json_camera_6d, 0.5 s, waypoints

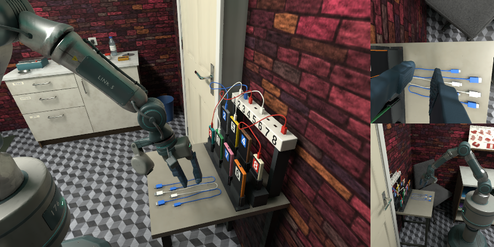R 3 181 659, 37 83 42, -92 28 26, 32. Base. Camera 1360, -6 -85 -52
{"arm": {"position": [0.003, 0.181, 0.659], "rotation": [-0.106, 0.481, -0.870, -0.924, 0.276, 0.265], "gripper": 0.032}, "base": [0.000, 0.000, 0.000]}

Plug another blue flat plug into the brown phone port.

{"arm": {"position": [-0.045, 0.254, 0.705], "rotation": [0.253, 0.497, -0.830, -0.967, 0.135, -0.214], "gripper": 0.032}, "base": [0.000, 0.000, 0.000]}
